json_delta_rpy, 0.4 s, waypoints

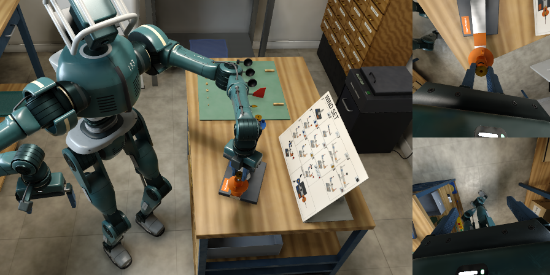R 258 -387 265, 0 -1 -100, -62 -78 1, 110. L 575 89 227, 1 -1 -100, 99 12 1, 25. Base. Camera 931 -548 1182, -42 53 -74, 76 65 4

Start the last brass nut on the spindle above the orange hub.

{"right": {"position": {"x": -0.1, "y": 0.2, "z": -0.1}}, "left": {"position": {"x": 0.1, "y": 0.0, "z": -10.6}, "grip": 0.00}, "base": {"forward": -0.1, "left": 0.1, "turn_left": 0.0}}
